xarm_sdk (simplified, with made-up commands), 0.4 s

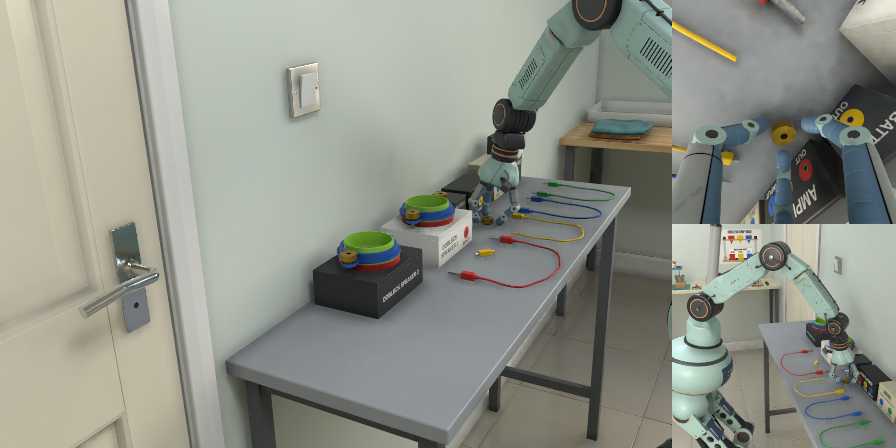R 569 -62 20, 21 8 -97, 91 35 22, 45, tips 0 -29 146, 27 16 146, -27 15 146. Base. Camera -485 1140 566, 77 -55 -33, -60 -80 -5
arm.set_servo_cartesian([568.7, -62.0, 20.3, 167.1, 0.1, 110.9])
arm.set_gripper_position(267)
arm.move_thumb(0.0, -29.0, 145.8)
arm.move_index(26.6, 15.8, 146.5)
arm.move_middle(-27.0, 15.2, 146.3)
base.move(0.0, 0.0, 0.0)

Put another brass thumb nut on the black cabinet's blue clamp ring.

arm.set_servo_cartesian([569.0, -61.9, 17.5, 166.9, 0.0, 110.9])
arm.set_gripper_position(75)
arm.move_thumb(0.0, -19.0, 145.4)
arm.move_index(16.4, 9.2, 145.2)
arm.move_middle(-16.7, 9.2, 145.0)
base.move(0.1, -0.1, 0.0)
